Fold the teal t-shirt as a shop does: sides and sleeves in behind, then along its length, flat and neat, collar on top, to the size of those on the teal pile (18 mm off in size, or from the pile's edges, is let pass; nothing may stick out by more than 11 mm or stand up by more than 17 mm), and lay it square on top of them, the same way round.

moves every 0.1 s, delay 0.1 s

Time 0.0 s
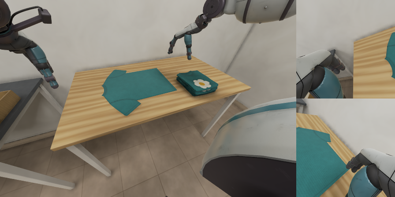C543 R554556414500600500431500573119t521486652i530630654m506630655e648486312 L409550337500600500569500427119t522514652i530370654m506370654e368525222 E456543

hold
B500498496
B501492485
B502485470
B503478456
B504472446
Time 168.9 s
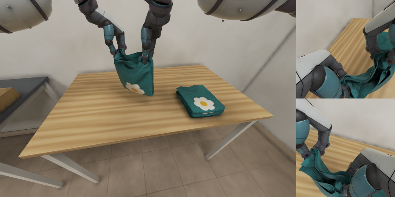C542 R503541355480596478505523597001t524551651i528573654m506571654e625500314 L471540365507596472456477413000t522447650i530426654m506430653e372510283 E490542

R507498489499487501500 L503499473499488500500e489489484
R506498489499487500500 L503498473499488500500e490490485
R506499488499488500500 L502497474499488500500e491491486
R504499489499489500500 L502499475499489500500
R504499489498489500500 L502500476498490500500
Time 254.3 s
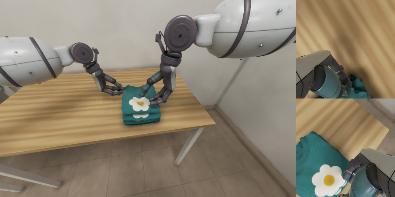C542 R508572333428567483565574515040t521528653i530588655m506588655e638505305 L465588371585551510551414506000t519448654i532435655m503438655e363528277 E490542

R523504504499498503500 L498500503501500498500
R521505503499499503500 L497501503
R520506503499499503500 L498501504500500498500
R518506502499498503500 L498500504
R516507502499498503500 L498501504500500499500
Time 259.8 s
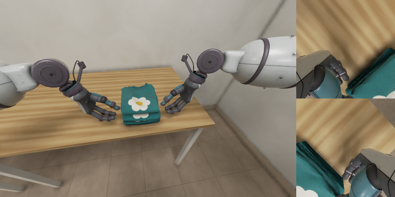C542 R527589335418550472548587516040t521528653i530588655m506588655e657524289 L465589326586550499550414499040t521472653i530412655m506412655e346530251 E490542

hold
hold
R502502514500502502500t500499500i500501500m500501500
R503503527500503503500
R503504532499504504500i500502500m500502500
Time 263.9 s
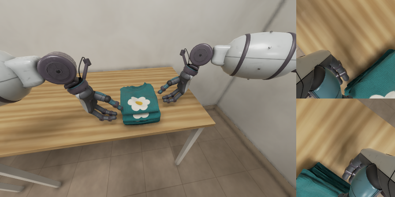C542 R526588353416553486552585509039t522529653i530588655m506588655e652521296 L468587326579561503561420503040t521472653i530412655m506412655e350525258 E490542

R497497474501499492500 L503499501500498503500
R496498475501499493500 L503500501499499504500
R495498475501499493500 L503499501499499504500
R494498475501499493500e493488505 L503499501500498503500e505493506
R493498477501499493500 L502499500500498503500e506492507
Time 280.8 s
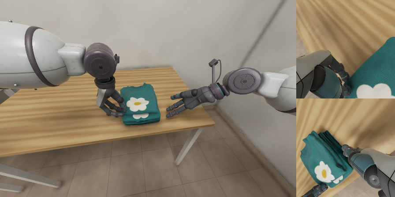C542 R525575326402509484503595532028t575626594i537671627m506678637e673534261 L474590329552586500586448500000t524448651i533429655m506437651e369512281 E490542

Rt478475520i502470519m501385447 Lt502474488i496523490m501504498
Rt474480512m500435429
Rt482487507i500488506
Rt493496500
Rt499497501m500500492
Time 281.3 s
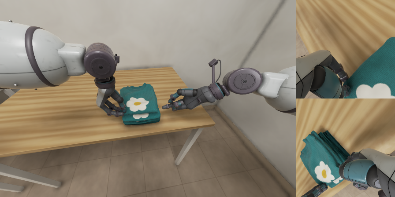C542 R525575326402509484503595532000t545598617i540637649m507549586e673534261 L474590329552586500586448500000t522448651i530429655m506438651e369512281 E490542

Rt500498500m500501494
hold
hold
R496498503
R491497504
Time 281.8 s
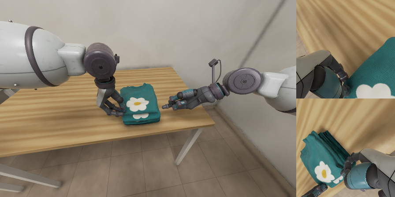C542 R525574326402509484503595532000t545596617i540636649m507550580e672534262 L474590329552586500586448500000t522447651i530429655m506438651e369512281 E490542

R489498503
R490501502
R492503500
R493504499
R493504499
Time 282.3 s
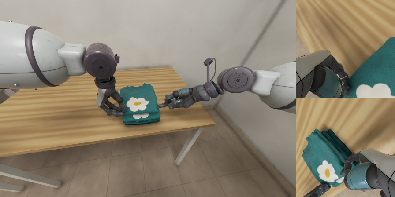C542 R520574327402508484503595532000t545596617i540636649m507550580e670533267 L474590329552586500586448500000t522448651i530429655m506438651e369512281 E490542

R492504499
R492503499
R491501498
R491500498
R491500498
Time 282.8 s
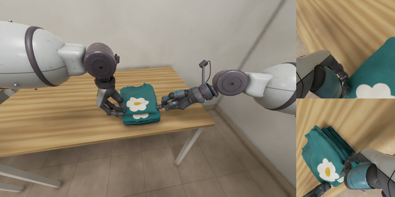C542 R516576326402508484503595532000t545596617i540636649m507550580e668533272 L474590329552586500586448500000t522447651i530429655m506438651e369512281 E490542

R492500498e496494508
R493500498
R495499498
R498500499
hold
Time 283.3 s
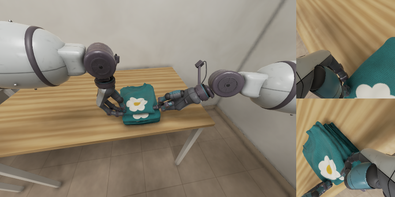C542 R512575325402508484503595532000t545596617i540636649m507550580e667531274 L474590329552586500586448500000t522448651i530429655m506438651e369512281 E490542

hold
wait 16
R498499500497500500500 L499501500499501498500
R497499500494500499500 L498501500499501496500
R497499500492500499500 L497500499500501496500
R498498500492500499500 L497500499500501495500
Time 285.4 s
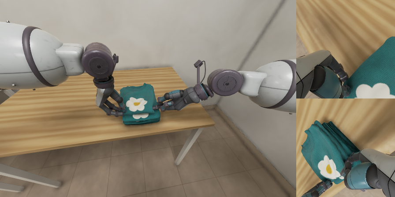C542 R512575325402508483504596526000t545596617i540636649m507550580e666530276 L474590329555584499584445499000t522448651i530429655m506438651e367514279 E490542

R500497500491500498500 L498500498500501495500
R500498501491500498500 L499501497500501496500
R501498502491500499500 L499501497500500496500
R503498502490499499500i499501500 L499501497500500496500
R504498502490499499500 L499501496500501496500
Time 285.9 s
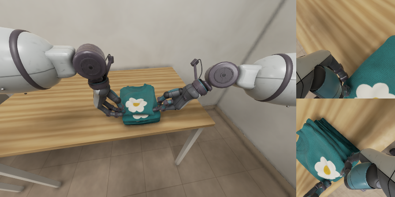C542 R512574325402508483506599510000t545596617i540636649m507550580e664529279 L473590328561579499579439498000t522448651i530429655m507438651e363517274 E490542

R504498502491500498500 L499501496499501496500
R504498502491500498500 L499501497499500496500
R503498503491500499500 L499501497500500496500
R504499504491500499500 L499501497500500496500
R504499504491500499500 L499501497500500496500
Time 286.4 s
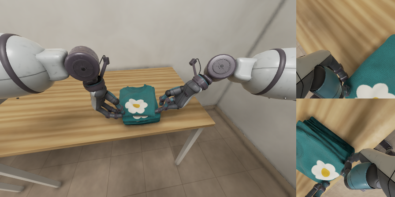C542 R514573327402507481509599493000t545596617i540636649m507550580e663529281 L473590326567575498575433498000t522448651i530429655m507438651e359520270 E490542

R504499504492500499500 L499501496500501496500
R503499503493499499500e497497505 L499501496500501496500
hold
Ri501500500
R501501500
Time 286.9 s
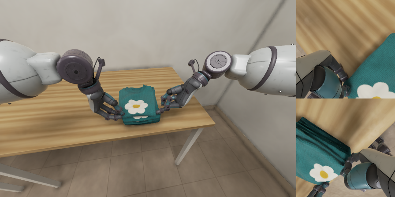C542 R516573328402506480510598482000t545596617i540637649m507550580e662529283 L473590325571571497571429497000t522448651i530429655m507438651e357522267 E490542

hold
Lt503476490i499522491m500503499
Lt502483493i499518493m500501500
L500500500t501489497i499514496m500499501
Lt501490497
Lt501488496i499514495
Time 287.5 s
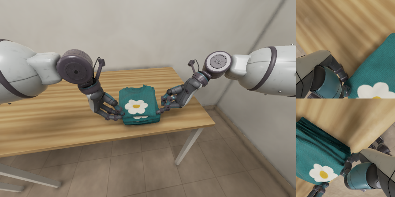C542 R516573328402506480510598482000t545596617i540636649m507550580e662529283 L473590325571571497571429497000t522449652i530430656m506437652e357522267 E490542

Lt501486495i499515495m500501500
hold
Lt502485494i499516494m500502499
Lt502483494m500502499
Li499516493
Lt502482493i499517493m500502499
Lt502482493
R501500500 Lt502481492i499518493m500503499
R508499503 Lt502480492i499519493
R516498505
R520497507 Lt502479491i498520492
R519497506 Lt502478491m500503499
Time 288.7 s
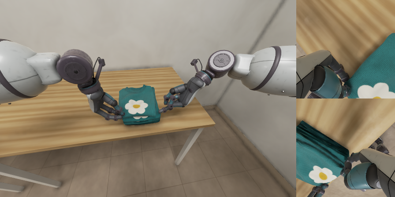C542 R522572330402507480510598482000t545596617i540637649m507550580e664530279 L473590325571571497571429497000t522448652i532430656m506439652e357522267 E490542

R511499504499500500500 Li497520492
Lt503477490i497521491m500503498
Lt503476490
R500500500 Li499522491m501503498
Lt505473488i500525490m501504498
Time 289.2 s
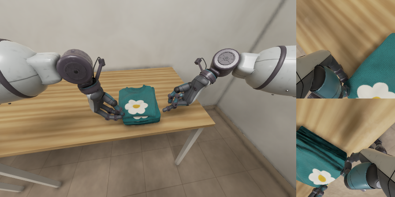C542 R524572331402506480510598481000t545596617i540636649m507550580e665530277 L473590325571571497571429497000t520448652i529429656m506440651e357522267 E490542

Lt505472487i499525489
Rt499498502i499499501m500500501 Lt504472487i496525489m500504498
Rt498483518i497498502m500498513 Li490519491
Rt492450536i493496503m500510546
Rt485419534i492495503m499546567 Li498524489
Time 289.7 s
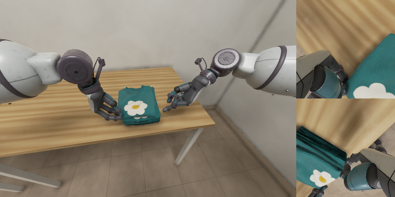C542 R524572331402506480510598481000t542577637i537635651m506548599e665530277 L473590325571571497571429497000t516443650i529432655m505437652e357522267 E490542

Rt483414516i493495502m500571555
Rt485441500m501562527
Rt491469495m498538505
Rt495487497m499518500 Lt506475488i494522490
hold
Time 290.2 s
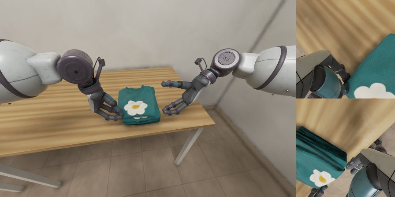C542 R524572331402506480510598481118t522488652i530628654m506627655e665530277 L473590325571571497571429497000t517443650i532432655m505438652e357522268 E490542

Li497524489
hold
R501500502501500499500t500502501i500498501m500498500
R501500507502500498500t500506501i500494500m500494499 Lm502510495
R502499511502499497500t500509501i500491500m500491500
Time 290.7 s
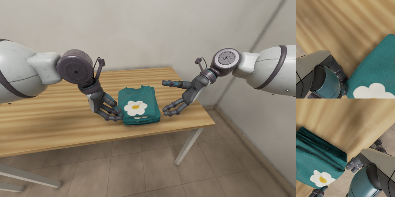C542 R525572333402508480512598482117t521488652i530624655m506627654e665530278 L473590325571571497571429497000t515443650i529431656m505436653e357522268 E490542

R502499512502499496500t500511501i500491500m500490500
R502500511502499496500t500511501i500491500m500489501e495492508 Le499500500
R501500511502500496500i500490500m500489500
R501500511502500496500i500489500m500489500
R501500511502499496500t500501498i500489500m500489500
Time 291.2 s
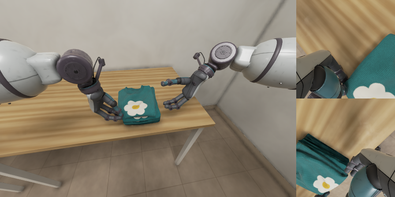C542 R526572339404516479519597486086t521503654i530608655m506610655e662527282 L473590325571571497571429497000t515443650i529431656m505436653e357522268 E490542

R501500512502499496500t500504499i500490500m500489500
R501500511503499496500t500508500i500490500m500489500
R501500511503500496500t500510500i500489500m500489500
R500500511502500496500t500511500i500489500m500490500
R500501511502499496500t500510500i500494500m500494500
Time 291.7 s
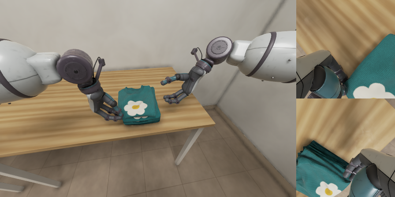C542 R526573345405524478526596490057t521514654i530590655m506593655e659525286 L473590325571571497571429497000t515443650i529431656m505436653e357522268 E490542

R499501510502499496500t500510500i500496500m500494500
R499501511503500496500t500510500
R499501510503500496500t500502500i500498500m500499500
R500501510502499496500t501510498i500492498m500495498
R499501510502499496500t500502500i500499500m500499500e494492507
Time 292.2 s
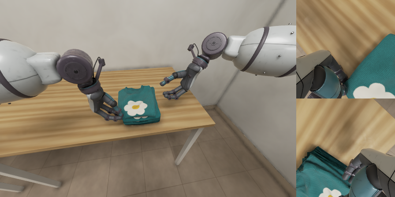C542 R526574350408532478533594495040t522525653i530584654m506586654e656523291 L473590325571571497571429497000t515443650i529431656m505436653e357522268 E490542

R498501510502500496500t500504500i500502500
R498502510502500496500t500507499i500498500m500498500
R499502510502499496500t500502500i500502500m500501500
R498502510502499496500
R498502510503499496500
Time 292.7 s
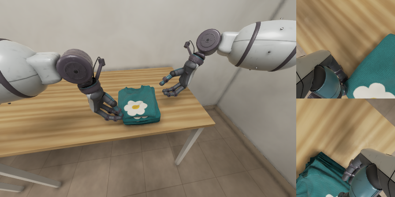C542 R526575356411539478540592499034t522531653i530585654m506586654e652519295 L473590325571571497571429497000t515443650i529431656m505436653e357521267 E490542

R498502509503500496500i500501500
R497502509502500496500
R497502510502499496500
R497503509502499496500
R497503509502500496500
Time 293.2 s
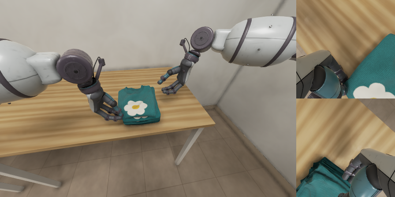C542 R524576361414546478547588503036t522530653i530586654m506586654e647517300 L473590325571571497571429497000t515443650i529431656m505436653e357521267 E490542

R497503509503500497500
R496502509503499497500e491491507
R496503508502499496500e490491508
R496503508502500496500
R495504509503500496500
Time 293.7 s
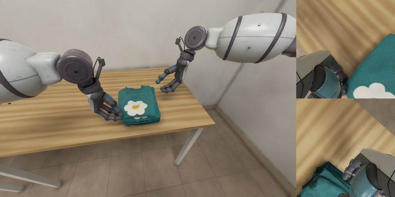C542 R523579366418553479552585508036t522530653i530586654m506586654e643514304 L473590325571571497571429497000t515443650i529431656m505436653e357522268 E490542

R495503509503499496500
R495503508502499496500
R495504508502500496500
R495504508502500496500
R495504508502499496500
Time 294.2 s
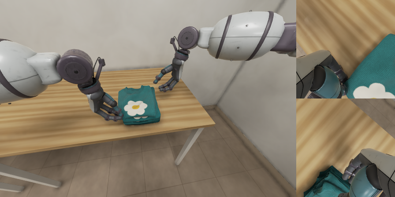C542 R520581370422559481558580512036t522530653i530586654m506586654e637512308 L473590325571571497571429497000t515443650i529431656m505436653e357522268 E490542

R494504508503499496500
R494504508503499496500
R495503506502500497500
R498502503501500498500
hold
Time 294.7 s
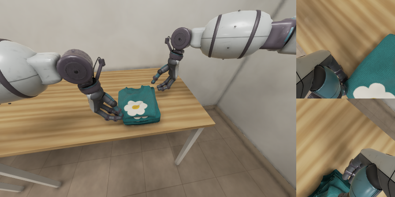C542 R518583374426565482563576516036t522530653i530586654m506586654e632511312 L473590325571571497571429497000t515443650i529431656m505436653e357522267 E490542

R500500500
hold
hold
R495501500501501497500
R492502499501502494500t500504500i500498500m500499500
R489502498502502492500t500501500i500499500e482487509
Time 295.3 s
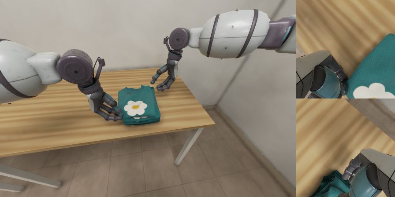C542 R516584374428568483566573515035t522531653i530586654m506586654e629509314 L473590325571571497571429497000t515443650i529431656m505436653e357522268 E490542

R490503499502501492500t500502500i500499500e481486509
R490502499502501492500t500499500
R491502499502502493500i500499500m500499500
R492504499501501495500
R494505499t500501500m500498500
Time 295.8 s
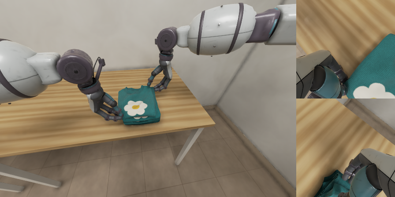C542 R512585373437577487575564516033t522532653i530585654m506585654e622504317 L473590325571571497571429497000t515443650i529431656m505436653e357522268 E490542

R495506499500500498500t500503500i500499500m500499500
R495506499t500507498i500496499m500498499
R496504500500500500500t500502500i500498500m499498500
R498502500500500502500t500503500i500498500
R499502500500500503500t501512497i500493498m500496499
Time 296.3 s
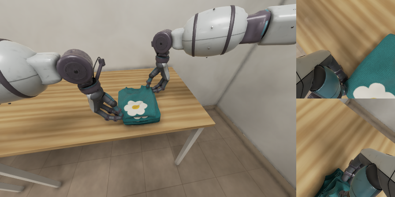C542 R509588373438577487576563516025t522536653i530581654m506582654e619504319 L473590325571571497571429497000t515443650i529431656m505436653e357522267 E490542

R499502500t500499501i500500501m500499501
R498502500499500502500t499499501i500499501m500497501
R498502500499500503500t500505499i500497500m500498500
Rt502523492i500485495m500492497
R500501500500500502500t503526491i500484495m500492497
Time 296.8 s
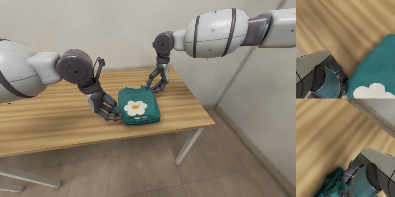C542 R509588373435575486573567515012t522543652i529576654m506577654e620506319 L473590325571571497571429497000t515443650i529431656m505436653e357522267 E490542

R500501500500500502500t499492503i500503502m500500502
R500502500500500502500t499494502i500502501m500502501
R500502501500500502500t501508497i500492497m500497499
R500502501499500502500t503526490i500483493m501491496
R500501500499500502500t503525490i500484494m501491497
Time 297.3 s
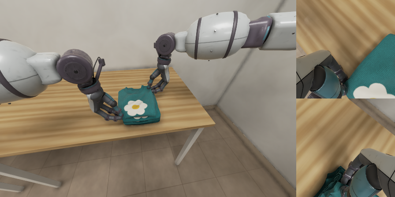C542 R508589373432572486571569515000t523550650i530570652m506571652e622508319 L473590325571571497571429497000t515443650i529431656m505436653e357522268 E490542

R500501500500500502500
R499501500500500502500t502523490i499483493
R499500500500500502500t502523490m500493497
R499500500t503524490i498482493m500492497
hold
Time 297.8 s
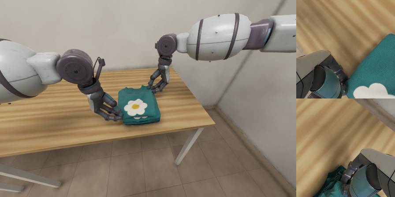C542 R508589373430570486568571515000t522552650i530571653m506569652e623509318 L473590325571571497571429497000t515443650i529431656m505436653e357522267 E490542

Rt503524489i499481493
Rt504525489i500480492m500492497
hold
Rm501492497
Rt504526489i498480492m501492497
hold
Rt504526488m500491496
Rt504527488
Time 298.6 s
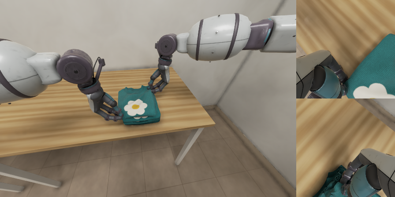C542 R508589373430570486568571515000t521552651i531569654m505568653e623509318 L473590325571571497571429497000t515443650i529431656m505436653e357522267 E490542

R501500501i498480491m501491496 L501500501
R503500501 L502500501
R504501501 L503500501
R504501501m500490496 L503500502
R504500502 L502500502
R504500502e500497499 L502500501
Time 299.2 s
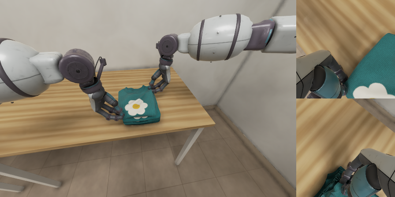C542 R510589374430570486568571515000t521552651i532569654m505568654e624510317 L474590325571571497571429497000t515443650i529431656m505436653e358521269 E490542

R503501501t504527487i497480491 L502500501
R503500501 L502500502
R504500501i496481492 L502500502
R504500502 L503500501
R504500502499500501500 L503500501
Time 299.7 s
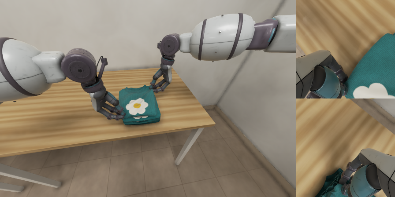C542 R512589374430570486568571515000t520552651i531567654m505567654e625509317 L475590326571571497571429497000t515443650i529431656m505436653e358521270 E490542

R504500503499500503500t506528487i498481491 L502500502
R504500504499500503500 L502500502
R504499504499500503500 L503500502
R503499503500500503500m502490495
R503500503500500503500 L502500501e502496502
